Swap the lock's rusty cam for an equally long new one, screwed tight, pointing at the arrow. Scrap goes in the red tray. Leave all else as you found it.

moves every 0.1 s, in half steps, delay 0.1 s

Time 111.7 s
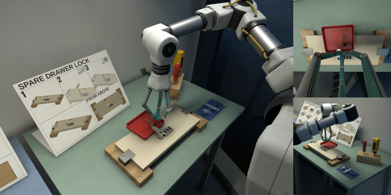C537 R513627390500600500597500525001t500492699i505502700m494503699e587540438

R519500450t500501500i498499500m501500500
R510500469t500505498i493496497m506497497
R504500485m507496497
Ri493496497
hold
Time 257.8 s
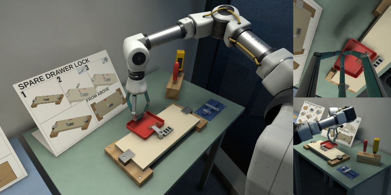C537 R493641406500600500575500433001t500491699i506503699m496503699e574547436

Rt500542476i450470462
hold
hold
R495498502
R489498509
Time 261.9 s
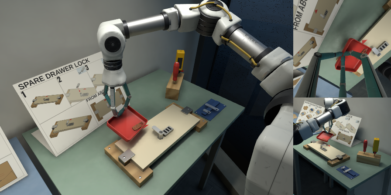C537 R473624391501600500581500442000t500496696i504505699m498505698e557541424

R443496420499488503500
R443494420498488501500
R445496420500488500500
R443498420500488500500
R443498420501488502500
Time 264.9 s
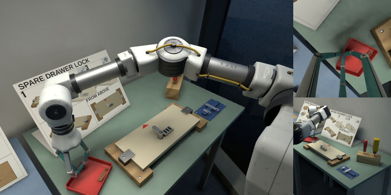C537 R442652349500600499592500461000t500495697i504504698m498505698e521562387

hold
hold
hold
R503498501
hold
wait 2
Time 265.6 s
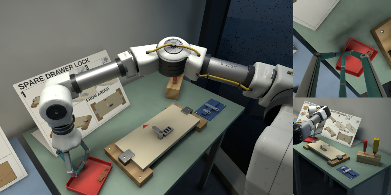C537 R442652349500600499592500461000t500495697i504504698m498505698e521562388

hold
Rt500520491i472483485m527483485
Rt500501500i500500501m500500501
Rt500499500i501500500m499500500
Rt500499500i501501500m499501500
Rt500499499i501500499m499500499
Rt500499499i501501499m498501499
Rt500490501i508504500m490504500
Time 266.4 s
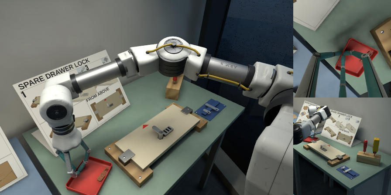C537 R442652349500600500592500461004t500492698i507506699m495506699e521562388

Rt500486501i509504500m487504500
R502498499502500499500t500490502m490503501
Rt500498501
R502484499
R502462499m500499500
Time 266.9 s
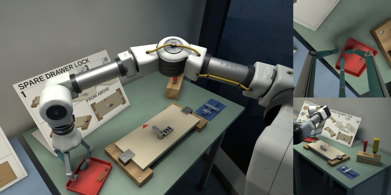C537 R442652349500600500592500461027t500479699i516510699m483510699e521562387

R504430498500498500500i501500500
R510402498500496500500
R529388500500486500500t500493500i506503500m495503500
R554390504500474500500t500488500i511506500m490506500
R581400505500462500500t500484500i514508500m486508500
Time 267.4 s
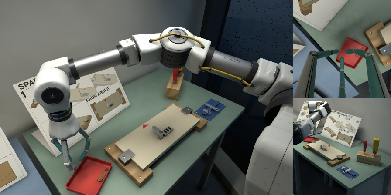C537 R444637350500600500593500464028t500479699i518510699m482510699e524553389

R602410507500454500500t500484500i514508500m486508500
R611416508499448498500
R613420509499446498500m495503500
R604428508499450498500
R590438506499456498500
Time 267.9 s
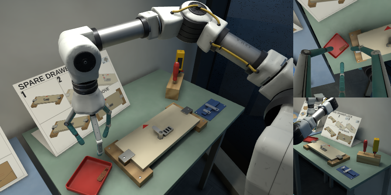C537 R465617352499600500600501498069t500459699i535520699m465520699e538539404

R571452503501466497500
R551464501501474497500
R532478499501484497500
hold
R505496496499498498500
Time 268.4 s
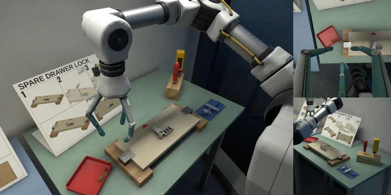C537 R480607353499600500597501523069t500458699i535521699m464520699e547533412

hold
R498498496
hold
hold
hold
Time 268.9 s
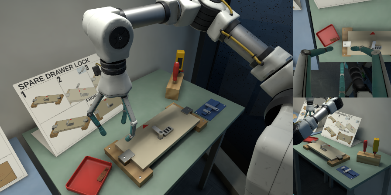C537 R480606353500600500597500524069t500458699i535521699m464520699e547533412

hold
hold
hold
hold
hold
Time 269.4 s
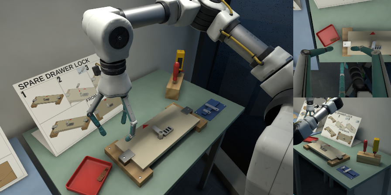C537 R480607353500600500597500524069t500458699i535521699m464520699e547533412

done
